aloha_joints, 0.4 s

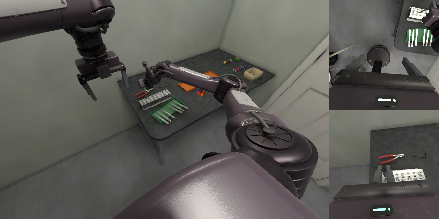R joints 63 51 -64 83 -45 -35 -80, 711 -304 196, 71 -5 -70, -7 -100 0, 12. L joints 134 -14 -121 60 -78 57 159, 506 -83 398, 0 0 -100, 0 -100 0, 110. Torso joints 772. Camera 120 -48 680, 53 -38 -76, -58 -81 0
[2.343, -0.250, -2.108, 1.052, -1.357, 0.998, 2.768, 1.00, 1.096, 0.888, -1.109, 1.443, -0.782, -0.607, -1.393, 0.11, 0.772]

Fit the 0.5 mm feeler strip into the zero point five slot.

[2.343, -0.251, -2.108, 1.052, -1.357, 0.998, 2.768, 1.00, 1.087, 0.871, -1.123, 1.413, -0.758, -0.596, -1.419, 0.00, 0.772]
